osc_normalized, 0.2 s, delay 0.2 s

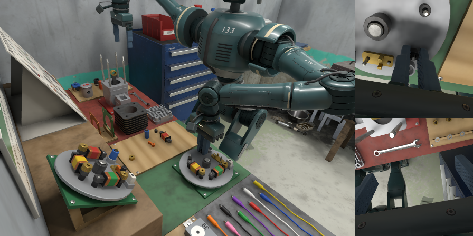R 356 -322 260, 0 0 -100, 0 -100 0, 110. L 366 236 37, 0 0 -100, 0 -100 0, 12. Base. Camera 805 614 525, -54 -64 -54, -78 62 5

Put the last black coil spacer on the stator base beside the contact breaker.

[0.000, 0.000, 0.000, 0.000, 0.000, 0.000, -1.00, 0.000, 0.000, 0.000, 0.000, 0.000, 0.000, 1.00, 0.000, 0.000, 0.000]
